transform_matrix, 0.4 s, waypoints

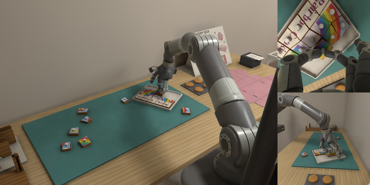R 764 -283 56, 19 9 -98, 89 -43 13, 5, tips 0 -17 158, 30 95 176, 0 11 160, -30 94 176. Base. Camera -216 596 806, 70 -51 -51, -59 -81 0
matrix: 0.410 0.893 0.185 0.764 0.899 -0.430 0.086 -0.283 0.156 0.131 -0.979 0.056; gripper: 0.005; thumb: 0.000 -0.017 0.158; index: 0.030 0.095 0.176; middle: 0.000 0.011 0.160; ring: -0.030 0.094 0.176
base: 0.000 0.000 0.000

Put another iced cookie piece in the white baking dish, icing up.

matrix: 0.409 0.892 0.192 0.767 0.899 -0.430 0.087 -0.281 0.160 0.137 -0.978 0.041; gripper: 0.000; thumb: 0.000 -0.013 0.155; middle: 0.000 0.003 0.156
